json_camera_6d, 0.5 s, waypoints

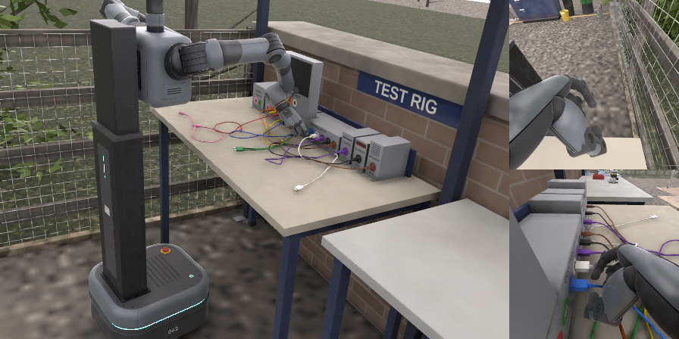R 214 -154 2054, 48 72 50, 21 46 -86, 10, tips 17 28 108, 26 65 109, 6 43 74, -13 41 66. L -471 -423 2270, -31 62 72, 65 -41 64, 18, tips 17 -22 108, 26 -70 109, 6 -44 75, -13 -40 67. Base. Camera 1568, 7 -91 -41
{"right": {"position": [0.214, -0.154, 2.054], "rotation": [0.853, -0.517, -0.073, 0.207, 0.463, -0.862], "gripper": 0.010, "thumb": [0.017, 0.028, 0.108], "index": [0.026, 0.065, 0.109], "middle": [0.006, 0.043, 0.074], "ring": [-0.013, 0.041, 0.066]}, "left": {"position": [-0.471, -0.423, 2.270], "rotation": [-0.693, -0.667, 0.276, 0.650, -0.411, 0.639], "gripper": 0.018, "thumb": [0.017, -0.022, 0.108], "index": [0.026, -0.070, 0.109], "middle": [0.006, -0.044, 0.075], "ring": [-0.013, -0.040, 0.067]}, "base": [0.000, 0.000, 0.000]}

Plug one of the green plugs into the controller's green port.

{"right": {"position": [0.211, -0.158, 2.052], "rotation": [0.853, -0.517, -0.073, 0.207, 0.463, -0.862], "gripper": 0.010, "thumb": [0.017, 0.028, 0.108], "index": [0.025, 0.064, 0.109], "middle": [0.006, 0.043, 0.075], "ring": [-0.013, 0.041, 0.066]}, "left": {"position": [-0.472, -0.423, 2.270], "rotation": [-0.693, -0.667, 0.276, 0.650, -0.411, 0.639], "gripper": 0.018, "thumb": [0.018, -0.022, 0.108], "index": [0.027, -0.070, 0.109], "middle": [0.006, -0.043, 0.075], "ring": [-0.013, -0.040, 0.066]}, "base": [0.000, 0.000, -0.001]}
